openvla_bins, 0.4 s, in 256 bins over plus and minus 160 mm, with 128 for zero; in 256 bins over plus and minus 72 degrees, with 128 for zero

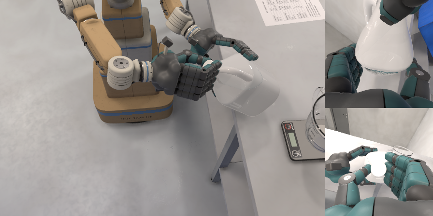R 136 -118 946, 96 -7 28, 24 74 -63, 35, tips 0 -33 182, 43 28 181, 14 28 181, -14 28 181, -43 28 181. L 241 -129 1049, 69 69 -23, -58 71 40, 140, tips 0 97 178, 43 -69 189, 14 -70 189, -14 -69 189, -43 -69 189. Camera 1852, -1 -48 -88

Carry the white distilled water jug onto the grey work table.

127 132 139 128 129 127 32 128 128 128 128 128 128 128 128 128 128 128 128 128 128 128 128 132 138 128 129 127 204 128 128 128 128 128 128 128 128 128 128 128 128 128 128 128
